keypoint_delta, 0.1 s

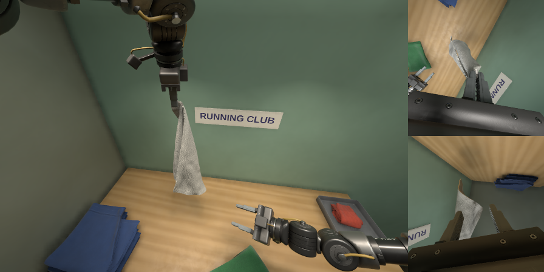R 129 575 299, -81 31 49, -37 38 -85, 54. L -94 177 450, -5 96 26, -11 -27 96, 4. Base. Head 0 34. Camera 1660, 0 57 82, 100 0 0

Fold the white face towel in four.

R482519489515485513500473526 L503496495501498507507501499 B500500500
